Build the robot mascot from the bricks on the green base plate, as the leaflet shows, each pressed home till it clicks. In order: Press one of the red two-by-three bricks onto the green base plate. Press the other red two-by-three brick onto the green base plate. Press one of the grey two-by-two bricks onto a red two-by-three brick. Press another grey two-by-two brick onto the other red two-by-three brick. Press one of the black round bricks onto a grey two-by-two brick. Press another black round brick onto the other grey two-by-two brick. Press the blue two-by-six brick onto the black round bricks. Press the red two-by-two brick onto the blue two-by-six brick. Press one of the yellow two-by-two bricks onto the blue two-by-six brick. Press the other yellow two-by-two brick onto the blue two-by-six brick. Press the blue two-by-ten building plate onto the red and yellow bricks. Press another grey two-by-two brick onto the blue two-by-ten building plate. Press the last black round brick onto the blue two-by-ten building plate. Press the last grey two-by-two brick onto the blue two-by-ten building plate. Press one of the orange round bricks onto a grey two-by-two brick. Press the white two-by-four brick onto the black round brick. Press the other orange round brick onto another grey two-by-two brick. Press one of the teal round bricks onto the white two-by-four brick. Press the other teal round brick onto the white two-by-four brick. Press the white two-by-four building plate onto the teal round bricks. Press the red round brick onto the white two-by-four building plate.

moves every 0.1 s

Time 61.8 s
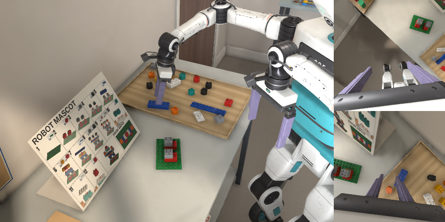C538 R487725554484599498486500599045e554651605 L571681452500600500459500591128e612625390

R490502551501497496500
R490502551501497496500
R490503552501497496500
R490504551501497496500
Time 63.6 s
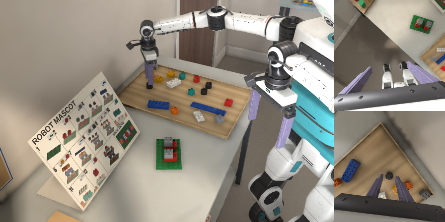C538 R476737605500600500474500597045e550656599 L571681452500600500459500591128e612625390

R500506500
R499512500
R499516499
R500516499
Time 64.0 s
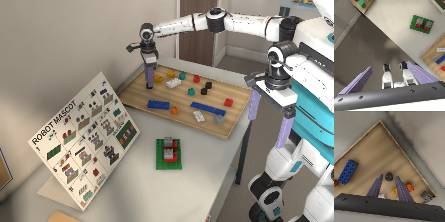C538 R476742605500600500474500597045e549658598 L571681452500600500459500591128e612625390

R500511500
R500507500
hold
hold
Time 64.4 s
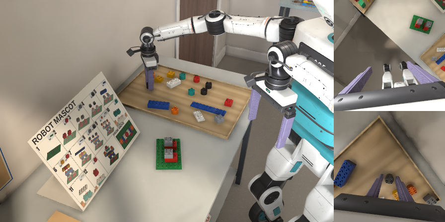C538 R476745605500600500474500597045e549659597 L571681452500600500459500591128e612625390

hold
hold
R500500500500500500460
R500500500500500500460
R500500500500500500460
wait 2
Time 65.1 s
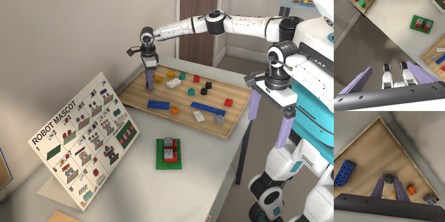C538 R476745605500600500474500597030e549659597 L571681452500600500459500591128e612625390

R500500500500500500469
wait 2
R500497500
R500492500
R500482499
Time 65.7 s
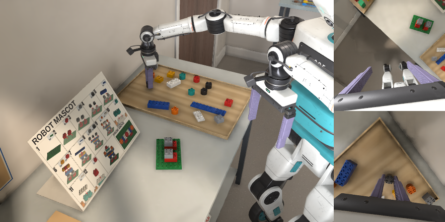C538 R476744605500600500474500597030e549659597 L571681452500600500459500591128e612625390

R501471496500501500500
R504468485500502500500
R507471468500503500500
R509477456500504499500
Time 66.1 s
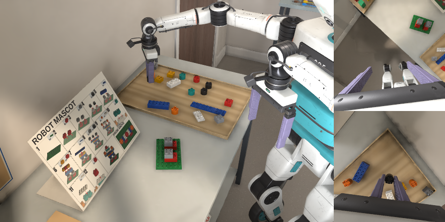C538 R478730595499600501477499597030e552653603 L571681452500600500459500591128e612625390

R510483450500504499500
R511488449499503499500
R511491448499503499500
R511493448499504500500e493495492
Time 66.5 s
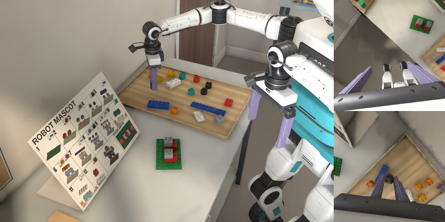C538 R483724573500600501483499599030e552651603 L571681452500600500459500591128e612625390

R511494447500504500500e491495489
R511496447499503500500e489498486
R511497448499503499500e488499483
R511496448499503499500
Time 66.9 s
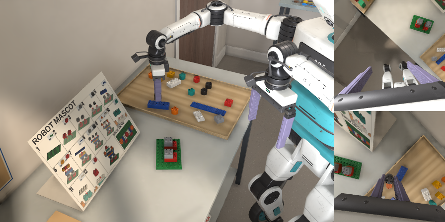C538 R488722549500600500488500599030e548649597 L571681452500600500459500591128e612625390

R511498448500503500500
R511500447500503500500
R511500447500503500500
R511501448500503500500
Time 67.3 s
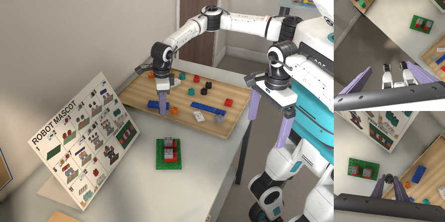C538 R493722526500600501493499600030e541649585 L571681452500600500459500591128e612625390

R511503449499504500500
R510505452499504500500
R509508458500503500500e492500470
R506513469500503500500
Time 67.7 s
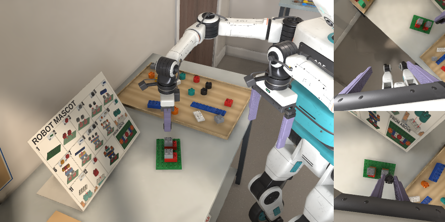C538 R498725506501600501498499600030e537650570 L571682452500600500459500591128e612625390

R503517482
R501518493499501500500
R501513498
R500507499
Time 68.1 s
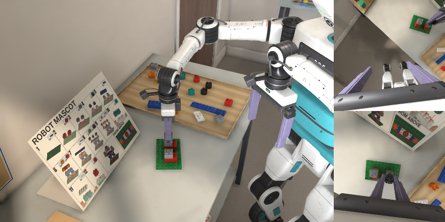C538 R498732503501600500500500600030e536653566 L571681452500600500459500591128e612625390

hold
hold
R500500501
hold
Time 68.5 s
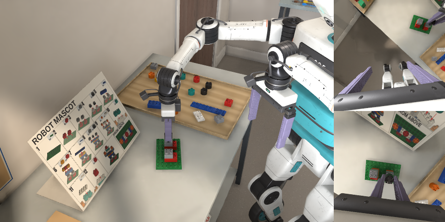C538 R498732503501600500500500600030e536653566 L571681452500600500459500591128e612625390

hold
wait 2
R500503499
R500506499
hold
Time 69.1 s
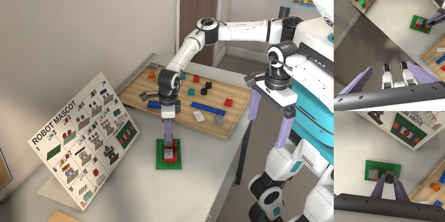C538 R498734502501600500500500600030e536654566 L571681452500600500459500591128e612625390

hold
hold
R500502500
R500504500
R500506500
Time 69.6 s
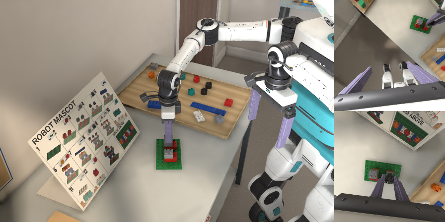C538 R498734502501600500500500600030e536654566 L571681452500600500459500591128e612625390

R500506500
R500508500
R500511500
R500510500
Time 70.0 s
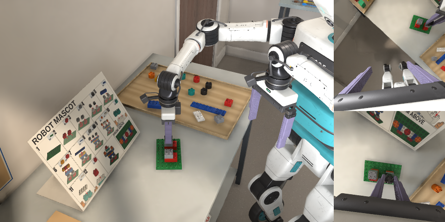C538 R498735502500600500500500600030e536655565 L572681452500600500459500591128e612625390

R500510500
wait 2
R500505500
R500501500
R500500500
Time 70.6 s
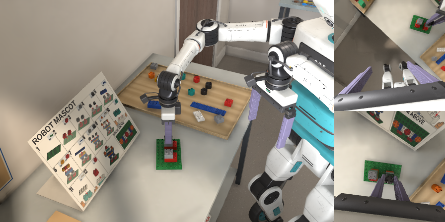C538 R498735502500600500500500600030e536655566 L571682452500600500459500591128e612625390

hold
hold
hold
R500500500500500500512
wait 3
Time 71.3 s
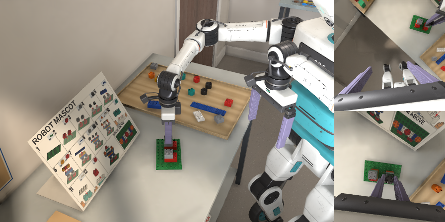C538 R498735502500600500500500600030e536655566 L571681452500600500459500591128e612625390

hold
hold
R500499500
R500495500
R500489501
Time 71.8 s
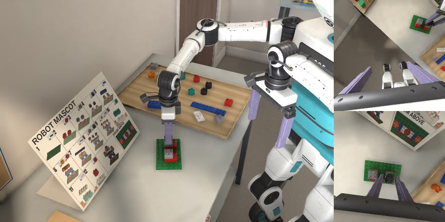C538 R498734502500600500500500600042e536654566 L571681452500600500459500591128e612625390

R502480505500501500500
R505474511
R513478525500502499500
R519485539500503499500
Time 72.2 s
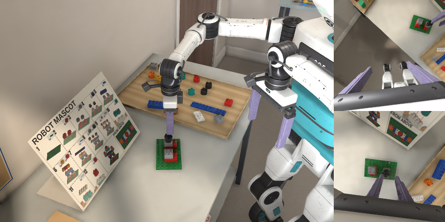C538 R501725508500600500502500600042e537650573 L571681452500600500459500591128e612625390

R522492546500503500500
R522495546500503500500
R523498546
R523499547501502499500
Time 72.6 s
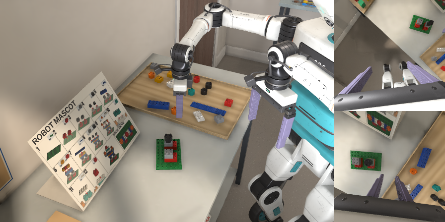C538 R509722526500600500506500600042e546649595 L571681452500600500459500591128e612625390

R523500547501503499500
R523500547
R523501547500502499500
R523502547500503499500
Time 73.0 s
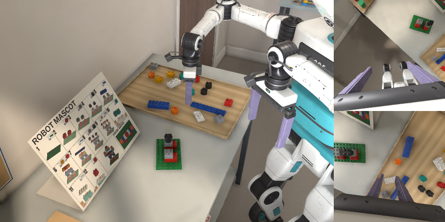C538 R519722547500600500509500600042e562649613 L571681452500600500459500591128e612625390

R523502547
R523502547501502499500
R522503546501503499500
R522504546
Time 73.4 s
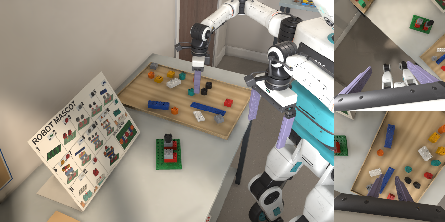C538 R531723570500600500513500599042e581649625 L571681452500600500459500591128e612625390

R522505546500502500500e549501516 Le500499500
R522506546500503500500e549502513
R522508545500503500500e547500508
R522510544501503499500e543498505
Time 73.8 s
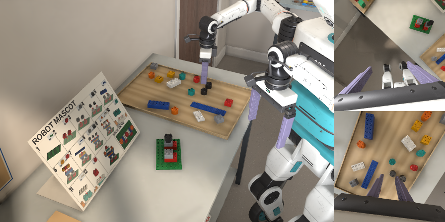C538 R539725588500600500517500599042e604649631 L571681452500600500459500591128e612625390

R519512538e535499501
R514515531501502500500
R508519519
R504519509500501500500
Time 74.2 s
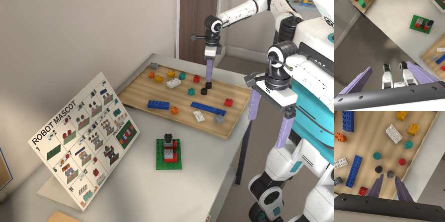C538 R547733604500600500520500598042e615649632 L571681452500600500459500591128e612625390

R502515503
R501509501
R500504500
hold
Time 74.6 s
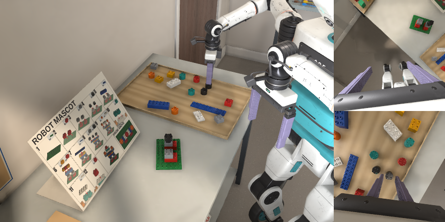C538 R547737605500600500520500598042e614648632 L571681452500600500459500591128e612625390

hold
hold
hold
R499506500
R499512500
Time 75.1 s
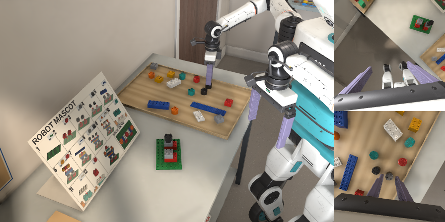C538 R547739605500600500521500598042e614648632 L571681452500600500459500591128e612625390

R500515501
R500515501e495503501
R500511500e497503501
R500507500e498501501
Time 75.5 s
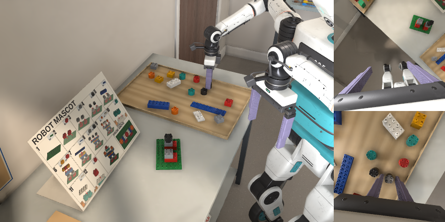C538 R547744605500600500521500598042e612649632 L571681452500600500459500591128e612625390

Re498500500
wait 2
R500500500500500500460
R500500500500500500460
R500500500500500500460
hold
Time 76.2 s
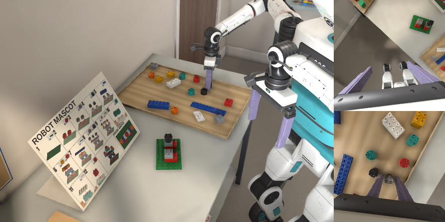C538 R547745605500600500521500598034e611649632 L571681452500600500459500591128e612625390

R500500500500500500466
hold
R500497500
R500492500
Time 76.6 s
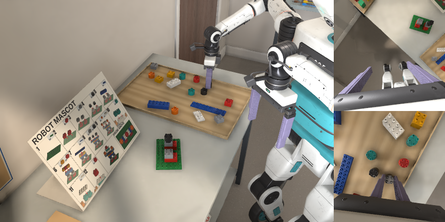C538 R547744605500600500521500598030e611649632 L571681452500600500459500591128e612625390

R500483498
R498472495
R494467486500499500500e498502500
R488469471500497499500e482505500
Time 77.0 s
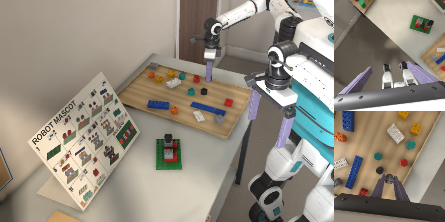C538 R545732601500600500519500598030e613649632 L571681452500600500459500591128e612625390

R483475459500497499500
R480482454500498500500
R480487452500498500500
R480489451500498500500
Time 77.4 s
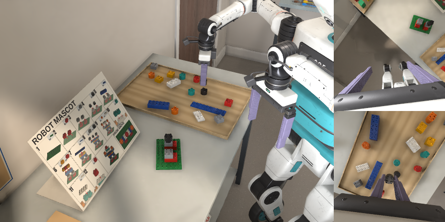C538 R537724580500600501516499599030e595649630 L571681452500600500459500591128e612625390

R480491451499498500500
R479493451499498500500
R479494451499497500500
R480494451
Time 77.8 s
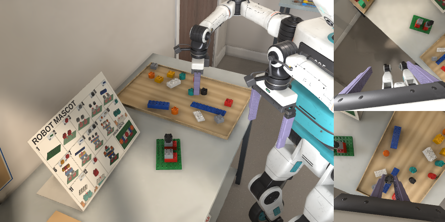C538 R528721558501600500512500599030e573649621 L571681452500600500459500591128e612625390

R480495451500498501500
R479496451500498501500e458495465 Le500500500
R479497451499498500500
R479497451499498501500
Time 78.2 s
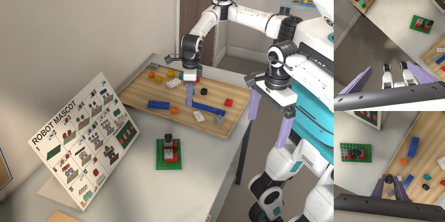C538 R520719539501600501509499600030e554648605 L571681452500600500459500591128e612625390

R480498450500498501500
R480498450500497501500
R479499451
R479500451499498501500
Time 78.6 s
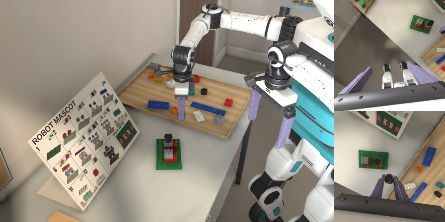C538 R509719514501600501506499600030e541648585 L571681452500600500459500591128e612625390

R479501451499497501500
R479503452499497501500
R481505455499498501500
R483507460500498501500
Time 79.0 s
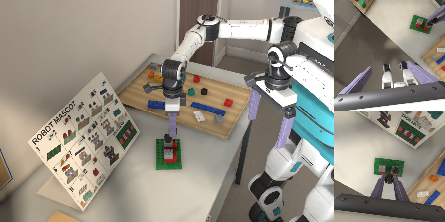C538 R501720493501600500502499600030e535649562 L571681452500600500459500591128e612625390

R487512471500498501500
R492517484499498501500
R495517494
R498513498
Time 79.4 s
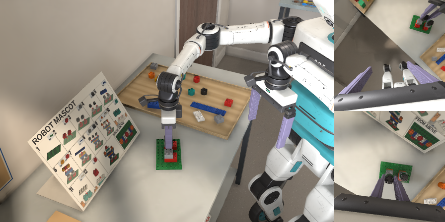C538 R498727487501600500500500600030e535652552 L571681452500600500459500591128e612625390

R499507500
R500503501
R500501501
hold
hold
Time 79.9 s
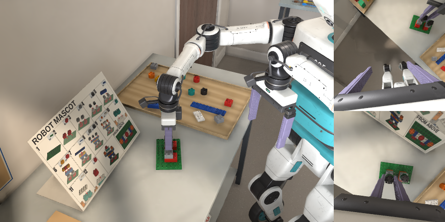C538 R498728487500600500500500600030e535653552 L571681452500600500459500591128e612625390

hold
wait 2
R500507500
R500514499
R500514499
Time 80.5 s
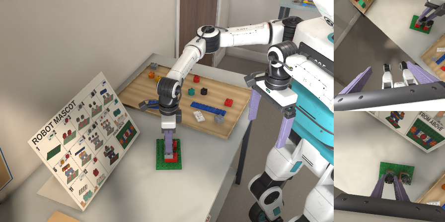C538 R498731486501600500500500600030e535655551 L571681452500600500459500591128e612625390

R500509500
hold
hold
R500500500
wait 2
R500502500
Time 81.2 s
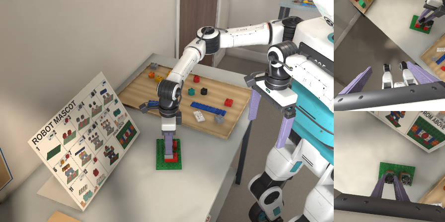C538 R498734486500600500500500600030e535656551 L571681452500600500459500591128e612625390

R500504500
R500506500
R500506500
R500509500
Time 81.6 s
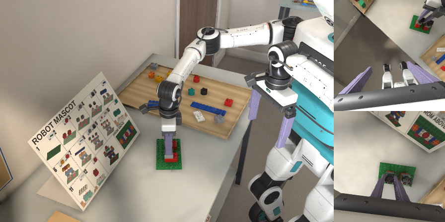C538 R498735486500600500500500600030e535656551 L571681452500600500459500591128e612625390

R500511500
R500511501
hold
hold
R500505500
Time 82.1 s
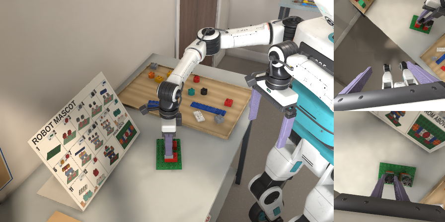C538 R498735486500600500500500600030e535657551 L572681452500600500459500591128e612625390

R500501501e499495500
R500500501e499495500
Re500500500
hold
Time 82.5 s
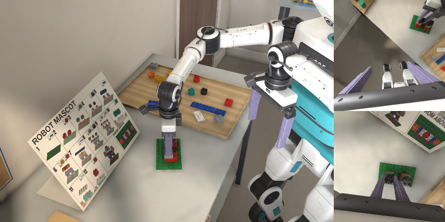C538 R498735487500600500500500600030e535656551 L571681452500600500459500591128e612625390

R500500500
hold
R500500500500500500514
R500500500
hold
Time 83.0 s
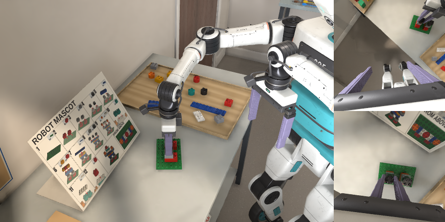C538 R498735487500600500500500600030e535656551 L571681452500600500459500591128e612624390

hold
hold
hold
R500499500
R500495500
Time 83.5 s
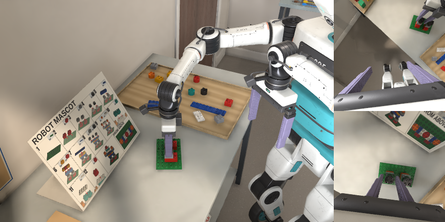C538 R498735487500600500500500600044e535656551 L571681452500600500459500591128e612624390

R500488501
R499479505500501500500
R498473513500502500500
R497477529500502500500
